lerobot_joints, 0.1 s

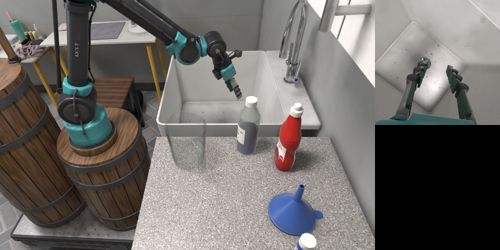R joints -15 19 134 5 68 -13, 808 141 300, 34 17 -93, 46 -89 0, 50. Camera 724 -779 961, -11 73 -68, 99 8 -7
{"j1.pos": -15.1, "j2.pos": 18.9, "j3.pos": 133.8, "j4.pos": 4.8, "j5.pos": 68.3, "j6.pos": -13.5, "grip.pos": 43}

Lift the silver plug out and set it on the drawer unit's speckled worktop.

{"j1.pos": -19.3, "j2.pos": 24.6, "j3.pos": 136.7, "j4.pos": 1.8, "j5.pos": 76.9, "j6.pos": -8.0, "grip.pos": 43}
